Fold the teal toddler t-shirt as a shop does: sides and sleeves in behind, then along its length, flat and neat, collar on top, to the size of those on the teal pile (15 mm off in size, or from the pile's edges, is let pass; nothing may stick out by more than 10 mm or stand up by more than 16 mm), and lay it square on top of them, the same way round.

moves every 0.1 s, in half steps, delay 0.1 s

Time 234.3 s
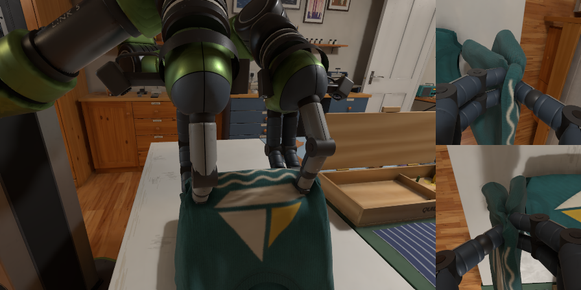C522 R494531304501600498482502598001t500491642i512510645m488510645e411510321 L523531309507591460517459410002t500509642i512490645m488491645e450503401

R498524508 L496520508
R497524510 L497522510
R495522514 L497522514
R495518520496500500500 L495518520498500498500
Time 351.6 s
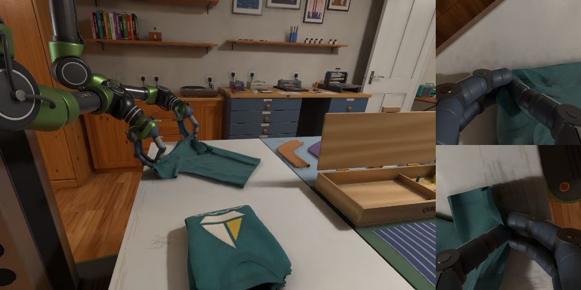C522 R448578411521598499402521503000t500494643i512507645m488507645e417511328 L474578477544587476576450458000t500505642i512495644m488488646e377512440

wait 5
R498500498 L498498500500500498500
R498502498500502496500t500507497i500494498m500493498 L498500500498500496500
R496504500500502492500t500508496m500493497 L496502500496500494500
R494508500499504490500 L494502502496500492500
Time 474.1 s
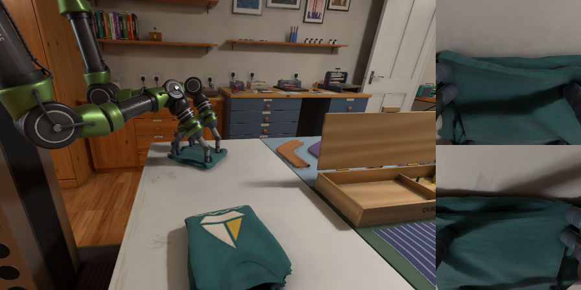C522 R476582434499600510406496534110t500435645i512564646m488561646e406533368 L486582459492600495585504448110t500566645i512436646m488440647e390534463

R492504500t500495500 L494502502i500497500m500499500
R492504500t500494500i500505500m500504500 L494504502t500504500m500500501
R492504500500502500500i500503500m500504500 L492504502500500500500t500502500i500501501m500501501
R492504500t500495499i500505500m500507499 L492502502t500503500i500499501m500498501
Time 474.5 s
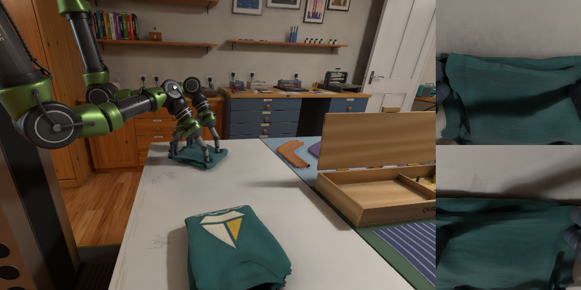C522 R474582435500600509406497534120t500430645i512569646m488565647e405533368 L485582460493600494585503448122t500571645i512432646m488433646e389534463

R492504500i500503500 L492502502m500498500
R492504500t500495499m500507499 L492502502t500503500i500497500m500496500
R492504500i500499501m500503500 L492504502
R492504500t500496500i500501501m500502501 L492502502t500502501i500496500m500496500
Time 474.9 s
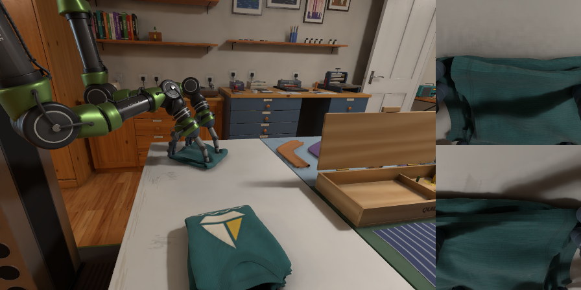C522 R473583435501600509406498535126t500425644i512574646m488572646e405533367 L484582461493600494585503448126t500576644i512430647m488431647e388534463

R492504500m500500501 L492502502t500501501m500497500
R492504500 L492502502500500500500
Rt500502501i500499500 Lt500498501
Lt500497501
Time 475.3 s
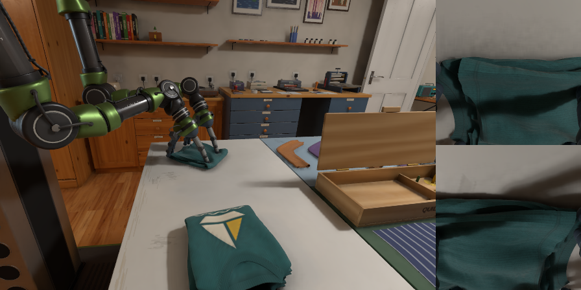C522 R472583435501600509406498535126t500420644i512575646m488574647e404533367 L483582461494600494585502448126t500579644i512426647m488426646e386535463

Rt500504502 L498502500t500495502
Rt500505502 Lt500495502
Rt500506503 Lt500494502
Rt500507503 Lt500494502
Rt500507503 Lt500494502
Rt500508503
Lt500495502
Rt500507502
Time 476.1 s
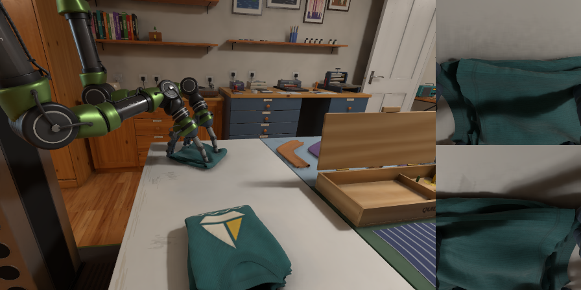C522 R472583435501600509406498535126t500424645i512574646m488574647e404533367 L483582462494600493585502448126t500576645i512426647m488426647e386535463

Rt500507502
hold
Lt500495502
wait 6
Rt500504503
hold
Lt500496502
hold
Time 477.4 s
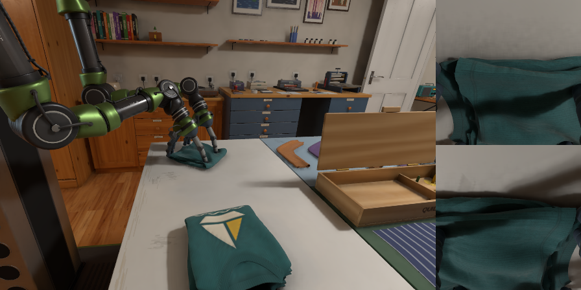C522 R472582435502600508406498535126t500425646i512574646m488574647e404533367 L483582462494600493585501448126t500575645i512426647m488426647e386535463

hold
R498498498t500504501 L498496498
R498490498 L498486498
R498482498 L498480498t500496502
R498476500t500504500i500497500m500497500 L500474500t500496501i500502500m500503500
R498474500t500501500i500497501m500497501 L498472500t500498500i500503501m500503501
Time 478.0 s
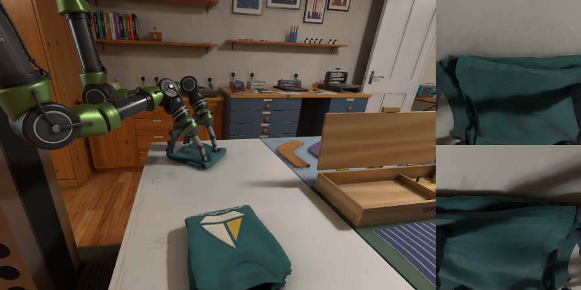C522 R472581435501600509406498535126t500428647i512574646m488574647e404533367 L483581462494600494585502448126t500573647i512426647m488426647e386535463

R498472500t500498499i500498500m500499500 L500472498t500502498i500501500m500501500
R498472498t500499499i500499500m500499500 L498474498t500499499i500504500m500504500
R498474498t500505501i500495501m500496501 L500474498t500499501i500502501m500503501
R500480498500500498500t500503499i500496499m500496499 L500478498t500500499i500500499m500501500
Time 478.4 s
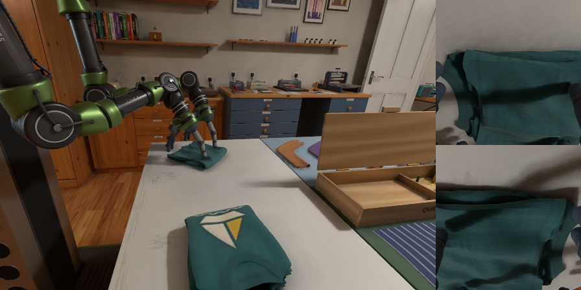C522 R472577436500600509406497535126t500428646i512571647m488572647e405533368 L483576462493600494585503448125t500571646i512429647m488429647e387535463

R500486500500500496500t500503499i500496499m500494499 L500486498498500498500t500497499i500503499m500503499
R500492500498498494500t500502499i500497499m500498499 L500490498498500496500t500493499i500503499m500503499
R498494500498498494500t500504500i500495500m500496500 L500494500498500494500t500495500i500506500m500505500
R500494498498498494500t500504500i500494500m500495500 L500494498498500494500t500496500i500505500m500504500
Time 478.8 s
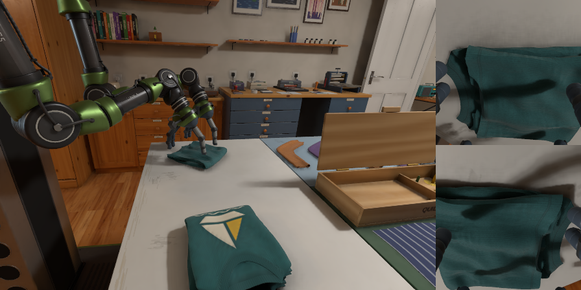C522 R472574436502600508406499535116t500433646i512565646m488565647e405533368 L483573462494600493585501448117t500567646i512433647m488434647e387535463

R502494498498500494500t500504500i500494500 L500494498496502494500t500496500i500505500m500505500
R504494498498500492500t500504500i500495500m500496500 L502494498496502494500i500505500m500504500
R504494498498500492500t500506500i500494501m500496500 L504494498496500494500t500496500i500505500m500504500
R506492498498498492500t500504500m500495500 L506494496496500492500t500496500i500505500m500504500
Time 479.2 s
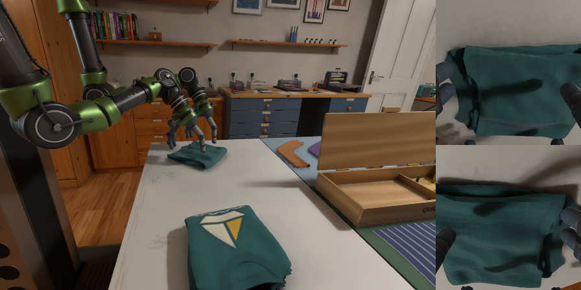C522 R473573435505600507406503534105t500438646i512559646m488560647e404533368 L484573461498600491585497447105t500562646i512439647m488439647e386535463

R508492498498498492500t500506500i500495500 L508494496496500492500t500494500i500505500m500506500
R510494497498498492500i500496500m500495500 L510492493496502492500t500496500i500505500
R512494497495500490500t500506500i500496500m500495500 L510492493496502492500t500494500i500505500m500506500
R514494497495500490500i500496500m500495500 L514494493496502492500t500496500i500505500
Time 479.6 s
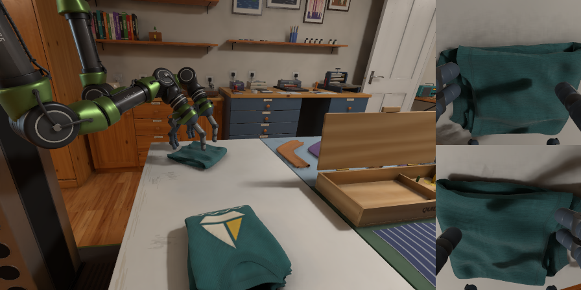C522 R474572435510599505406508533093t500444646i512553647m488555647e404533368 L485572461502599488585492447094t500556646i512445647m488444647e386535463

R516494495495500490500t500506500i500496500m500495500 L514494493495500490500t500494500i500505500m500506500
R518494495497498490500t500504500i500496500m500495500 L517494491495500490500i500505500
R520494495497498490500t500506500i500496500m500495500 L517494491495500490500t500494500i500505500m500507500
R520494495495498490500i500496500m500495500 L519496489493502490500i500505500m500505500
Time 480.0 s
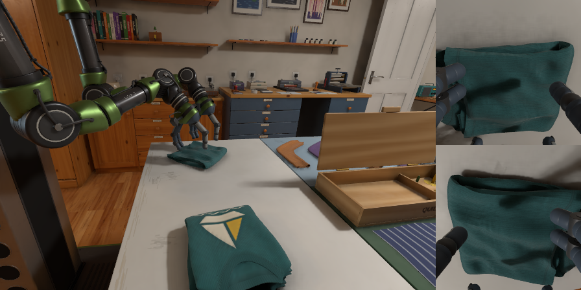C522 R477571435516599503407514533082t500450646i512549647m488549647e404533368 L488571460507599486584486447083t500550646i512451647m488450647e386535463

R522496495495498490500t500504500i500495500m500495500 L519496489493502490500t500494500i500505500m500505500
R524496495495498488500t500504500i500495500m500495500 L521496491493502490500i500505500m500505500
R524496495497498488500t500504500i500495500m500495500 L521496491495500490500t500496500i500505500m500505500
R524496495495500488500t500504500i500495500m500495500 L523498489495500490500t500495500i500505500m500505500
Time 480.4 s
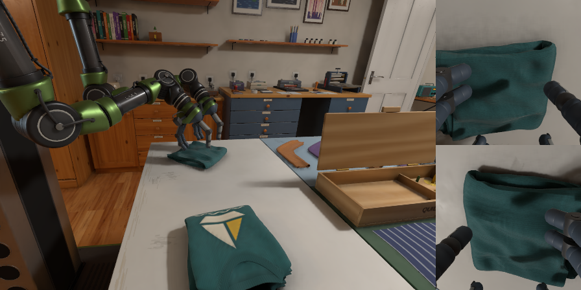C522 R481570434521598501407520531072t500455646i512543647m488544647e405533369 L492570458512598482582480447071t500544646i512456647m488456647e387535463

R524498495495500488500t500507500i500495500m500495500 L523498487495502488500i500505500m500505500
R526498494495498488500t500505500i500495500m500495500 L523498489493502488500t500495500i500505500m500505500
R526500494497498488500t500505500i500495500m500495500 L523498489493502488500t500495500i500505500m500505500
R524498495497498490500t500505500i500495500m500495500 L523498491493500490500t500495500i500505500m500505500
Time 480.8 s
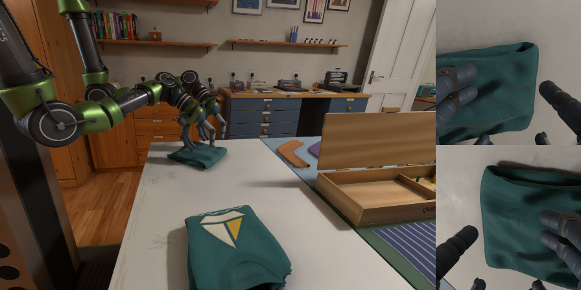C522 R486570433528596498409528530060t500461646i512538647m488538647e405533369 L496570456518596479580473447060t500539646i512462647m488462647e388534463

R524500495495500490500t500505500i500495500m500495500 L521500489493500490500t500495500i500505500m500505500
R522500495495498488500t500505500i500495500m500495500 L519500489495500490500t500495500i500505500m500505500
R522502495495498488500t500506500i500495500m500495500 L517502489495502490500t500494500i500505500m500505500
R520502495495498488500t500506500i500494500m500495500 L517502491495502490500t500494500i500505500m500505500
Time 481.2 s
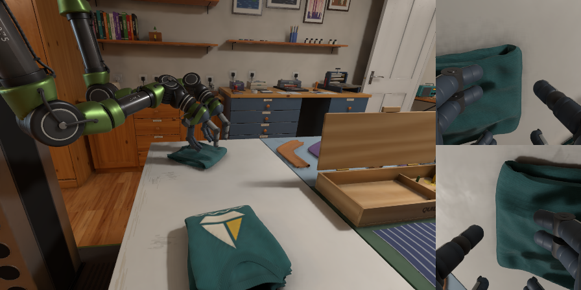C522 R491570433534594496410534528049t500467646i512532647m488533647e406532370 L501570455524594475578466448049t500533646i512467647m488467647e389534464

R518502495497500490500t500506500i500494500m500495500 L517502491493502490500t500494500i500507500m500505500
R516502495497500490500t500506500i500494500m500495500 L516502493493500490500t500494500i500505500m500506500
R514502495497498490500t500506500i500494500m500493500 L514502493495500490500t500494500i500505500m500506500
R512502497495498490500t500506500i500494500 L512502493496500492500t500494500i500505500m500505500
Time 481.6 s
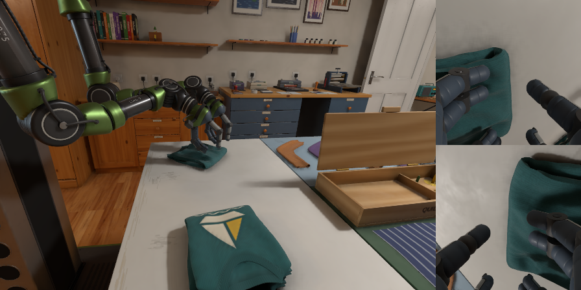C522 R495571432540591495412540527036t500474646i512526647m488527647e406532370 L504571453529592472576460448035t500526646i512474647m488473647e390534464

R510502497496498492500t500506500i500494500m500495500 L510502493496502492500t500494500i500505500m500506500
R508502498498500492500t500506500i500494500m500495500 L508502496496502492500t500494500i500505500m500506500
R508502498498500492500t500506500i500494500m500495500 L506502496496502492500t500494500i500505500m500506500
R506504498498500492500t500505500i500494500m500495500 L504504496496500492500t500494500i500505500m500506500
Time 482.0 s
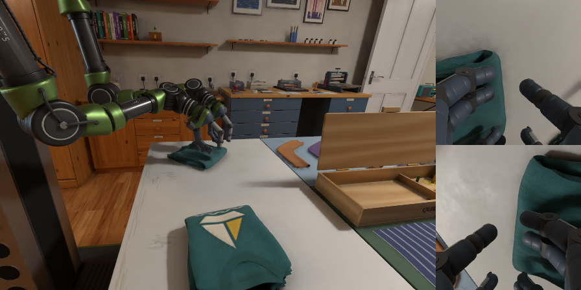C522 R497571432545589493414545525022t500481646i512519647m488521647e406532370 L507571452533589469573455449022t500519646i512479647m488480647e390534464

R504504498498498492500t500506500i500494500m500495500 L502504496496500494500t500494500i500505500m500506500
R502502498498498492500i500494500m500495500 L502504498498500494500t500495500i500505500m500506500
R500502498t500506500i500494500m500495500 L502502498498500494500t500494500i500505500m500506500
R500502498498500494500t500506500i500494500m500495500 L500502498498500494500t500494500i500505500m500506500
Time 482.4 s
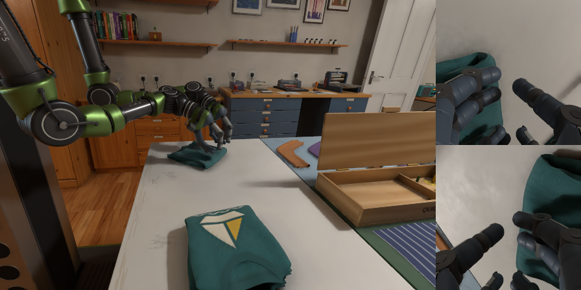C522 R498572432549587492416549524009t500488646i512512647m488515647e406532370 L508572452536587467572451450009t500512646i512485647m488487647e390534464

R500504498t500506500i500494500m500495500 L498502498498500494500t500494500i500505500m500506500
R500502498498500496500m500494500 Li500505500m500506500
Rm500494500 Li500505500
Rt500502499i500498499m500499499 L500498500t500499499i500503500m500502499
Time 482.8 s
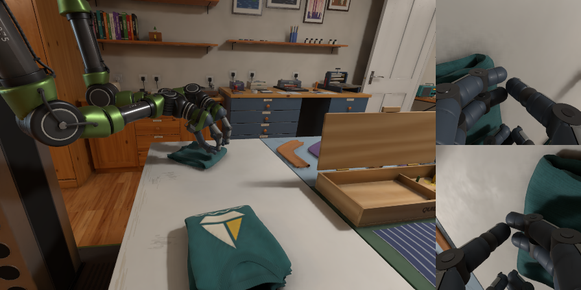C522 R499572431551585491418552523000t500494646i512506647m488509647e406532370 L508572452539586466570448450000t500506646i512491647m488493647e389534464

Rt500503498i500496498m500498499 Lt500497498i500502499m500503498
Rt500506497i500495497m500497498 Lt500495497i500503498m500505498
Rt500512493i500489495m500491496 Lt500488494i500508496m500510496
Rt500509496i500492497m500494498 Lt500491495i500506497m500508496
Rt500501499i500498499m500499500 Lt500499499i500501500m500502499
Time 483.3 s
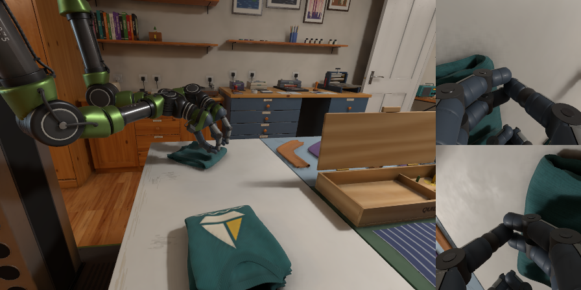C522 R499572431552585491418552523000t500497644i512503646m488505645e406532370 L508572452539585466570448451000t500503644i512495645m488496646e389534464

R498504498t500501500m500501500 L498504498i500499500
R498510498t500501500i500498499 L498510498t500499500
R498516498 L498516498
R498520498t500502499m500499500 L498520498i500501500
R498524498 L498524498
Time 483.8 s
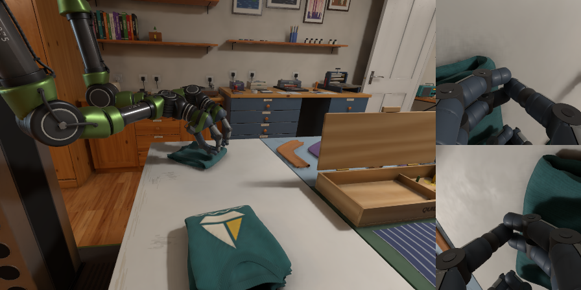C522 R499574431552585491418552523000t500496645i512504646m488506646e406532370 L508574452539585466570448451000t500504645i512494646m488496646e389534464

R498526500 L498526498
R498526500 L498526500
R498524500t500504499i500497499 L498524500t500495499m500503499
R498522498t500507497i500494498m500496498 L498522500t500489496i500506498m500508497
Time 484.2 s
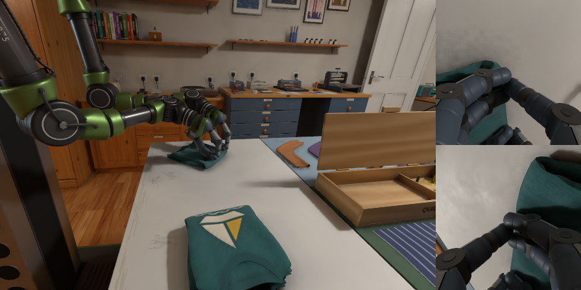C522 R499579431552585491418552523000t500496645i512504646m488506646e406532370 L508579452539585466570448450000t500504645i512494646m488496646e389534464

R500520498t500512494i500489495m500492496 L498520498t500485492i500510495m500512494
Rt500514492i500487494m500490495 Lm500512494
Rt500513493m500491496 Lt500487493
Ri500489495 L500502498m500511495
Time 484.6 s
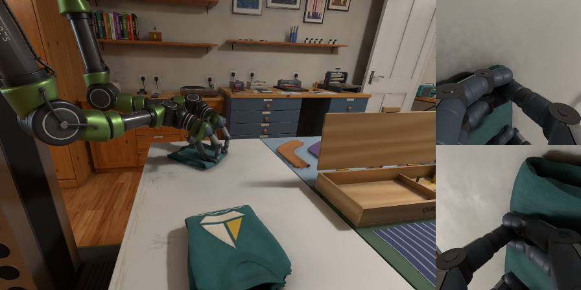C522 R499582431552585491418552523000t500498644i512503646m488505645e406532370 L508582452539585466570448451000t500501644i512496645m488497646e389534464

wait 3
R498500500
hold
hold
R498502498 L498502498
R500506498 L498508498
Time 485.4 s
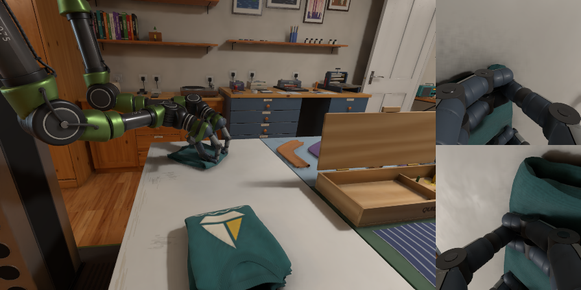C522 R499582431552585491418552523000t500499644i512503646m488504645e406532371 L508582452539585466570448451000t500501644i512496645m488497646e389534464

R500512498 L498512498
R500512500 L498514498
R498514500 L498514498
R500514498 L498514498i500508497
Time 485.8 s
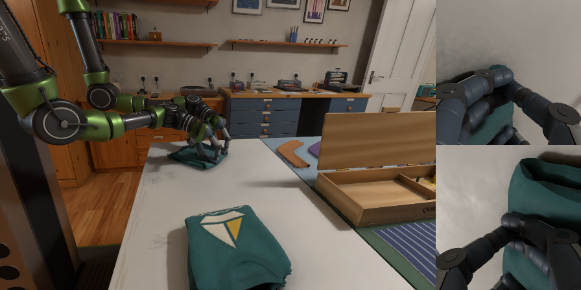C522 R498583432552585491418552523000t500499644i512502646m488504645e406532371 L508583452540585466570448450000t500501644i512496645m488498646e389534464

R500516498 L498516498
R502516498 Li500507497
R502518498 L498518496
hold
R502518498 L500518496
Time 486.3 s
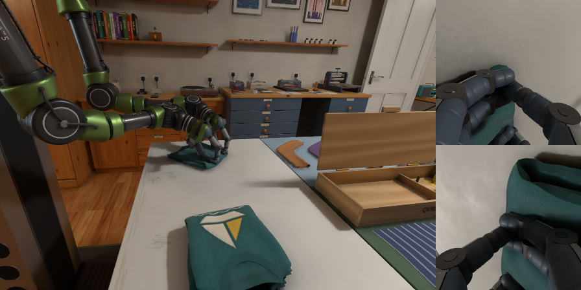C522 R498584432552585491418552523000t500498644i512500645m488502645e407532371 L508583452540585466569448451000t500501644i512498644m488499645e390534464

hold
L500518496
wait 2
R502506498 L500506496
R502492498 L500496496
R504480498 L500484496
